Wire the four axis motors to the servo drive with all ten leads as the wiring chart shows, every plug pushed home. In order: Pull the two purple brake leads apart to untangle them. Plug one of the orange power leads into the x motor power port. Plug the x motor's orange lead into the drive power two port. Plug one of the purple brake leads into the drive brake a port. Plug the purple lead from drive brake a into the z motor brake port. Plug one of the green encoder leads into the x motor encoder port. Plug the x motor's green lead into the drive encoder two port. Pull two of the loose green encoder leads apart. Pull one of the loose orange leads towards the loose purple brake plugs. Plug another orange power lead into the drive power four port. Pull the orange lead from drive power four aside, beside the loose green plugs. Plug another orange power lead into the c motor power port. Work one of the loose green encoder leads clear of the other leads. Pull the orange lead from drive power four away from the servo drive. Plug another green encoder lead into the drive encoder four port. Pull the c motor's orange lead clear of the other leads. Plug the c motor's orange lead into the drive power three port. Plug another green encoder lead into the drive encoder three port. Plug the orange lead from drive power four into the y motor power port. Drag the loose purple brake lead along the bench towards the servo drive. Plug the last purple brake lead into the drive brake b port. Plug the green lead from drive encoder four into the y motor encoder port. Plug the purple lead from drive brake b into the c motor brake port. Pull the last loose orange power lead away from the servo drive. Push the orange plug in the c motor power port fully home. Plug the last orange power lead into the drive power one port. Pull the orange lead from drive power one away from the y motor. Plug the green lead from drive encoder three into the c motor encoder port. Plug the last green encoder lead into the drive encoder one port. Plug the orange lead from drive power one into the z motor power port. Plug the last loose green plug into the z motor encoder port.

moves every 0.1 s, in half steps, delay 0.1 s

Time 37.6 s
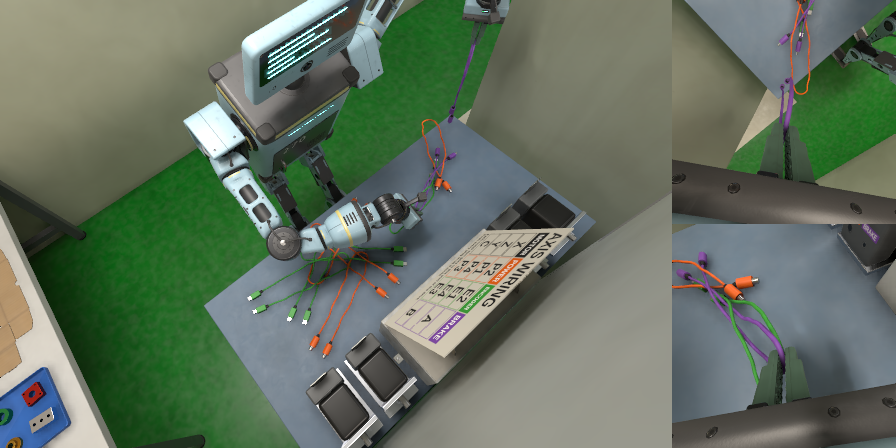C564 R551780395555577533551500414006e448738351 L590697492501600505403499525004e545664549

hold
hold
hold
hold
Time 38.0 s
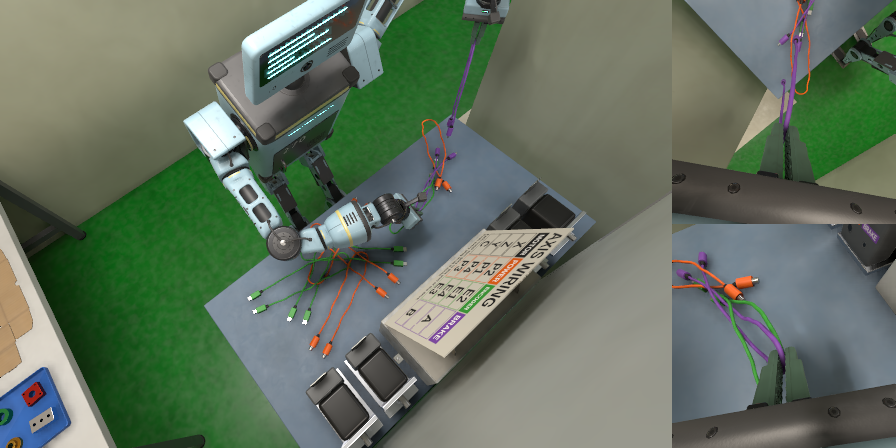C564 R551780395555577533551500414006e448738351 L590697492501600505403499525004e545664549

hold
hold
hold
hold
